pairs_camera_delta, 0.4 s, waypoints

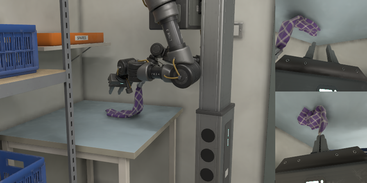R 12 -35 1716, -47 88 9, 65 42 -63, 2. L -114 1 1612, -33 55 77, -93 -4 -37, 36. Base. Camera 1236, -1 -98 -18

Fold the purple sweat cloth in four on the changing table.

R: position x=+0 y=+0 z=+1 rotation rx=-0.4 ry=+0.1 rz=-0.2 grip=-1 | L: position x=+0 y=+0 z=+1 rotation rx=-0.8 ry=+0.3 rz=+0.2 | base forward=+0 left=+0 turn_left=+0.0
